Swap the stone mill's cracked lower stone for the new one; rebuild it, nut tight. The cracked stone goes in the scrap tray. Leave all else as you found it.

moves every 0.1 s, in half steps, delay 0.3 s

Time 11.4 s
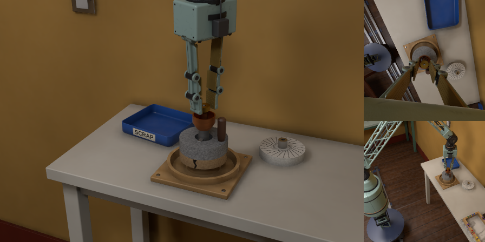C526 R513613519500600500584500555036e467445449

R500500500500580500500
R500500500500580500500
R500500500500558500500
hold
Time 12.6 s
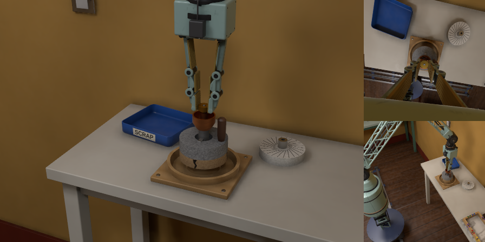C526 R513613519500600500593500463027e467445449

R500500500500422500500
R500500500500418500500
R500500500500418500500
R500500500500418500500
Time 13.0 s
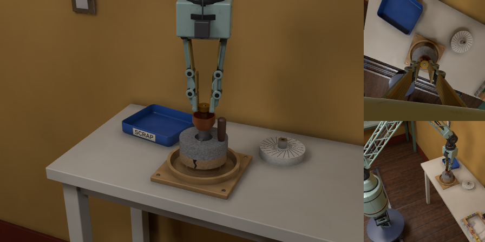C526 R513613519500600500600500491027e467445449

R500500500500418500500
R500500500500420500500
R500500500500420500500
R500500500500418500500
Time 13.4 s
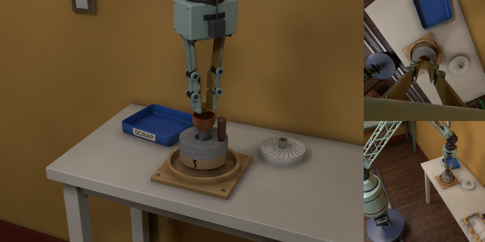C526 R513613519500600500586500552027e467445449

R500500500500418500500
R500500500500418500500
R500500500500418500500
R500500500500418500500
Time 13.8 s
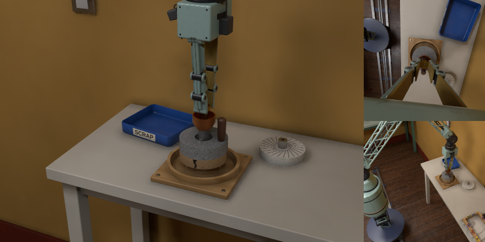C526 R513613519500600500540500592027e467445449

R500500500500418500500
R500500500500418500500
R500500500500418500500
R500500500500418500500
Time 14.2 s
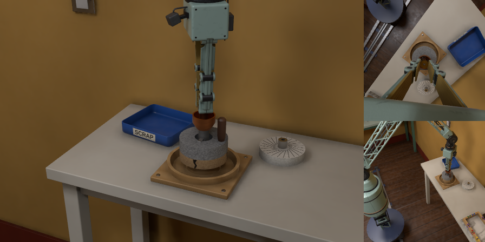C526 R513613519500600500478500598027e467445449

R500500500500418500500
R500500500500418500500
R500500500500420500500
R500500498500420500500
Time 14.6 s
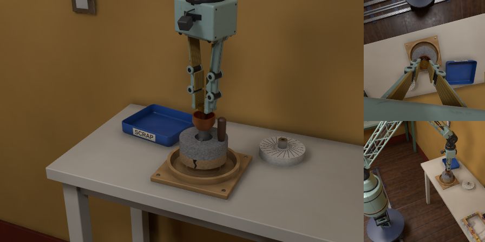C526 R513613519500600500425500566027e467445449

R500500498500418500500
R500500498500418500500
R500500498500418500500
R500500498500418500500
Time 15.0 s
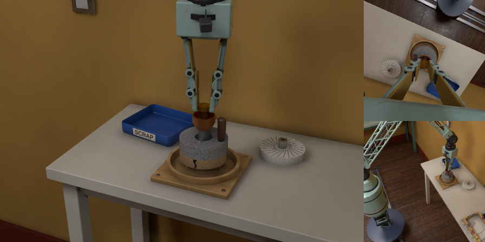C526 R513613519500600500401500511027e467445448

R500500498500418500500
R500500498500418498500
R500500498500418498500
R500500500500418500500
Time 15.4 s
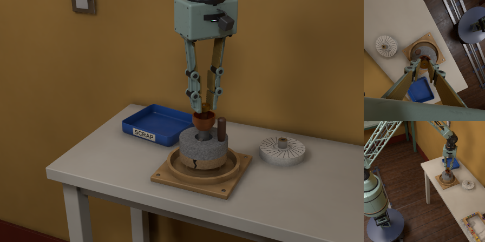C526 R513613519500600500413500450027e467445449

R500500500500418500500
R500500498500418498500
R500500498500418500500
R500500500500418500500
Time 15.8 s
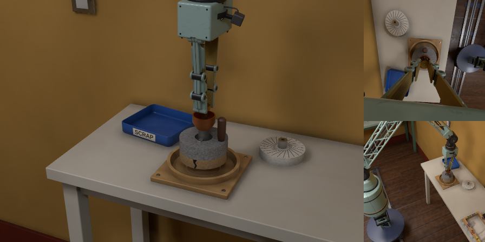C526 R513613519499600500452500412027e467445449

R500500500500420500500
R500500500500438500500
R502500500500470500500
hold
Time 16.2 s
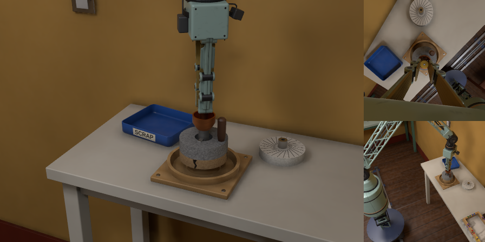C526 R513613519500600500520500402027e467445449

hold
R500500500500500500510
R500500500500500500509
hold
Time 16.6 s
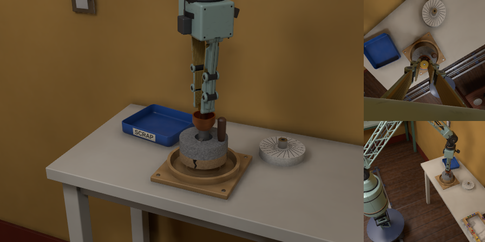C526 R513613519500600500540500408027e467445449

hold
R500500500500506500500
R500500500500536500500
R500500500500566500500
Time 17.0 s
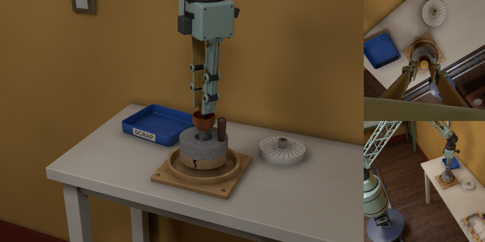C526 R513613519500600500540500408036e467445449

R500500500500580500500
R500500500500582500500
R500500500500582500500
R500500500500582500500
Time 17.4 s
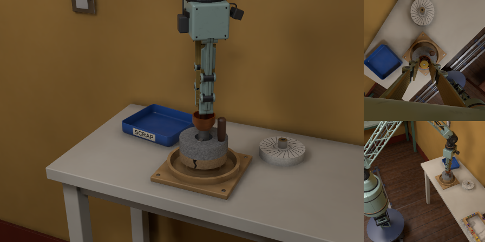C526 R513613519500600500508500400036e467445449

R500500500500580500500
R500500500500580500500
R500500500500582500500
R500500500498582500500
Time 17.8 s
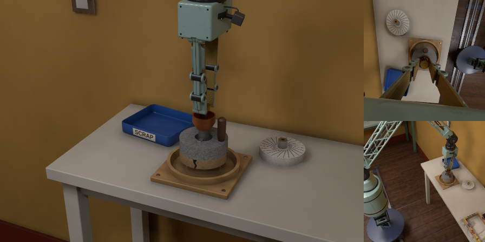C526 R513613519500600500454500411036e467445448

R500500500498582500500
R500500500500582500500
R500500500500582500500
R500500500500582500500
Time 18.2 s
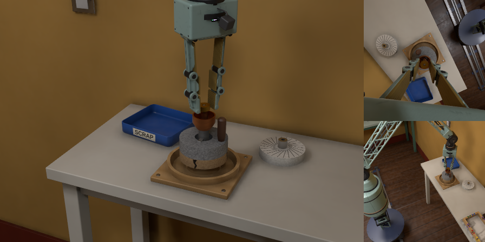C526 R513613519500600500411500454036e467445449

R500500500500582500500
R500498500500580500500
R500500500500580500500
R500502500500582500500
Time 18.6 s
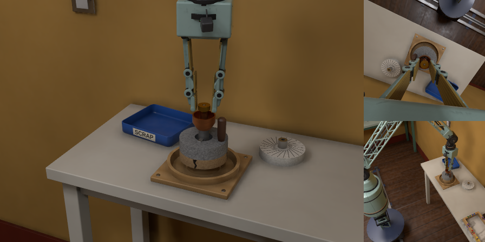C526 R513613519500600500403500523036e467445449

R500500500500582500500
R500498500500582500500
R500500500500582500500
R500500500500582500500
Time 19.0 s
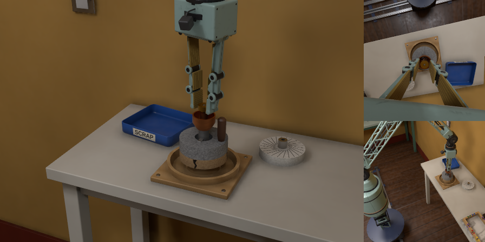C526 R513613518500600500434500576036e467445449

R500500500500580500500
R500500500500580500500
R500500500500582500500
R500500500500582500500
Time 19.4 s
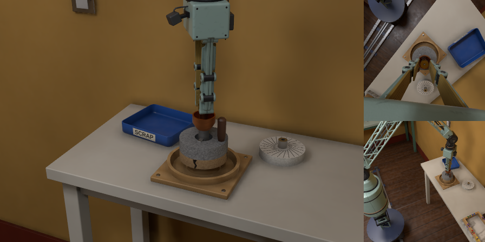C526 R513612519500600500491500600036e467445449

R500500500500582500500
R500500500500582500500
R500500500500580500500
R500502500500580500500
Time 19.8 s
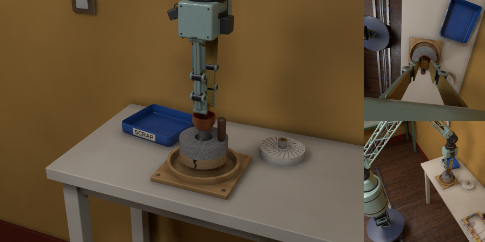C526 R513612519500600500544500590036e467445449

R498500500500582500500
R500500500500582500500
R500500500500582500500
R500500500500582500500
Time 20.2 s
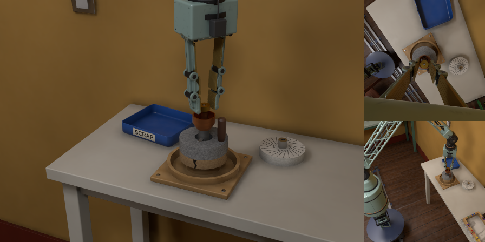C526 R513613519500600500592500540036e467445449

R500500500500578500500
R500500500500552500500
R500500500500520500500
hold
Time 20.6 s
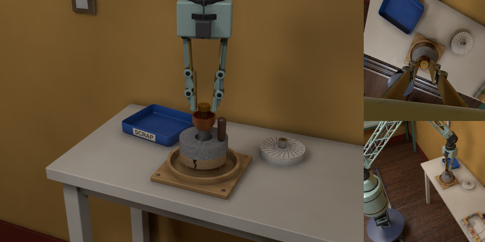C526 R513613519500600500598500479036e467445449

R500500500500500500464
hold
hold
hold
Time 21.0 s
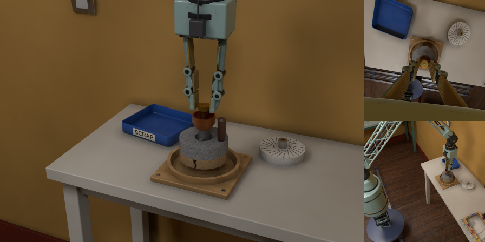C526 R513612518500600500593500463036e467445448

hold
hold
R500500500500496500500
R500500500500472500500
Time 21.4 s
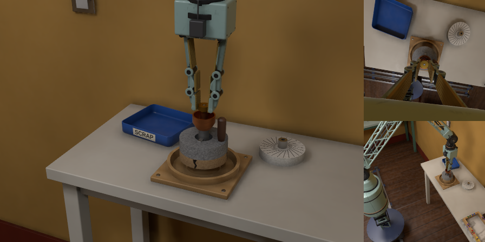C526 R513613519500600500593500463027e467445449

R500500500500440500500
R500498500500422500500
R500498500500418500500
R500498500500418500500
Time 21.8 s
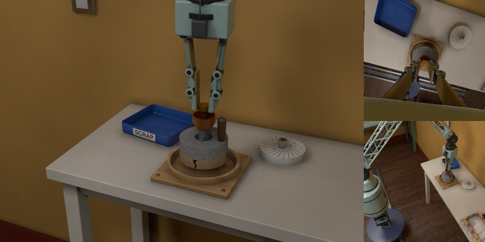C526 R513613519500600500597500478027e467445449

R500498500500418500500
R500498500500418500500
R500498500500418500500
R500498500500418500500
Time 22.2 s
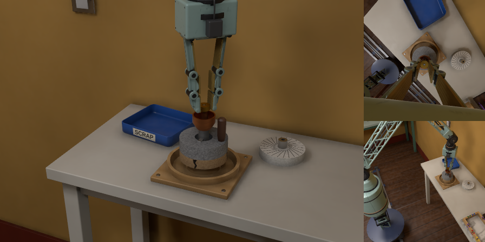C526 R513613519500600500592500539027e467445449

R500498500500418500500
R500498500500420500500
R500498500500420500500
R500498500500418500500
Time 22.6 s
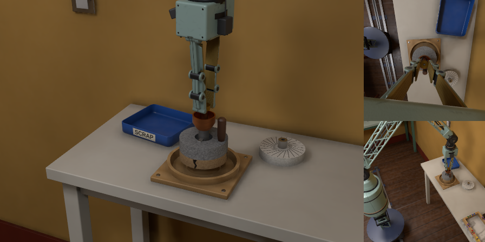C526 R513613519500600500552500586027e467445449

R500498500500418500500
R500498500500418500500
R500498500500418500500
R500498500500418500500
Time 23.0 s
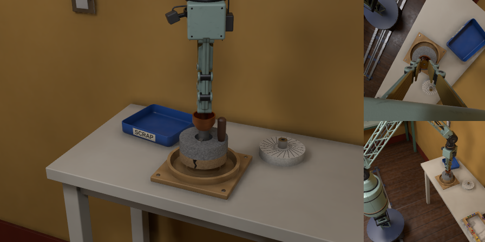C526 R513613519500600500492500600027e467445449

R500498500500418500500
R500498500500418500500
R500498500500418500500
R500498500500418500500
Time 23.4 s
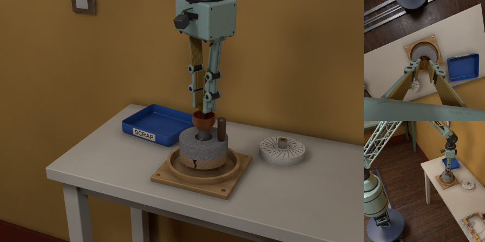C526 R513613519500600500435500576027e467445449

R500498500500420500500
R500498500500418500500
R500498500500418500500
R500498500500418500500
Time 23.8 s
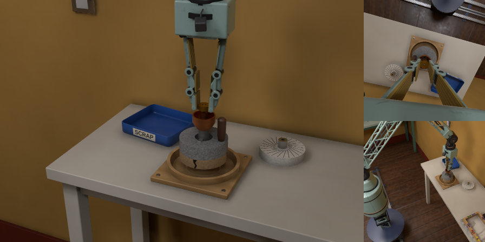C526 R513612519500600500403500524027e467445449

R500498500500418500500
R500498500500420500500
R500498500500418500500
R500498500500418500500
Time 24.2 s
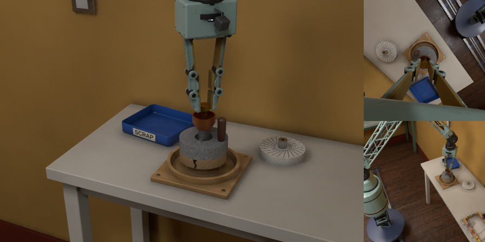C526 R513612519500600500407500462027e467445449

R500498500500418500500
R500498500500418500500
R500498500500418500500
R500498500500420500500
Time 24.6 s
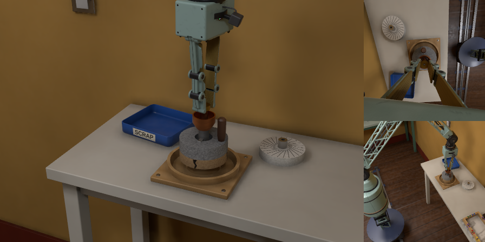C526 R513612519500600500447500415027e467445449

R500498500500420500500
R500498500500418500500
R500498500500440500500
R500498500500474500500
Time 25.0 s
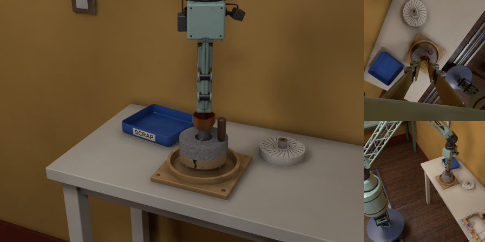C526 R513612519500600500506500400027e467445449

R500498500500494500500
hold
R500498500500500500510
R500498500500500500509
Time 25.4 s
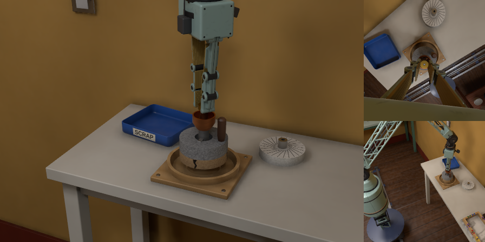C526 R513612519500600500540500408027e467445449

hold
hold
hold
R500500500500522500500
R500500500500556500500
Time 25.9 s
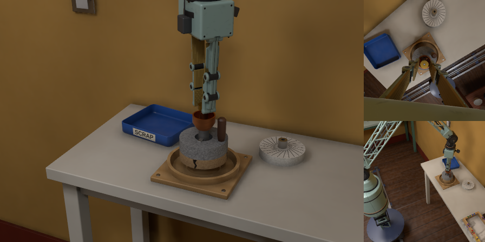C526 R513612519500600500540500408037e467445448

R500500500500576500500
R500502500500582500500
R500500500500582500500
R500500500500582500500
